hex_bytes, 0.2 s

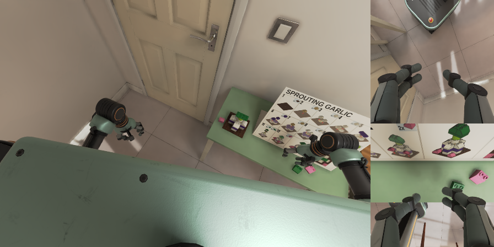R 519 709 154, -1 100 -1, 90 0 -44, 42, tips 0 -32 145, 12 27 146, -12 27 146. L -254 663 257, 0 100 0, -86 0 -52, 42, tips 0 30 146, 12 -29 147, -12 -28 146. Base. Camera 1531, 0 90 43, 100 0 0

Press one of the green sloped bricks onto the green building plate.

7D799487C7FA8209A2A7B8007DA80C80084580C80084180C8027FC7FF800800800AB9800800800800800800800800800800800800
